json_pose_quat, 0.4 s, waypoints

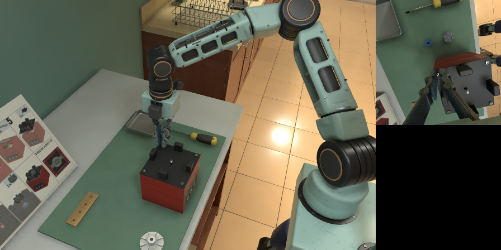R 523 -52 164, 0 0 -100, -100 -2 0, 7. Base. Camera 223 575 855, 24 -70 -67, -93 -36 5
{"arm": {"position": [0.523, -0.052, 0.164], "rotation": [0.000, -0.715, 0.699, -0.001], "gripper": 0.007}, "base": [0.000, 0.000, 0.000]}

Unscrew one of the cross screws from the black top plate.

{"arm": {"rotation": [0.002, -0.956, 0.292, 0.001], "gripper": 0.000}}
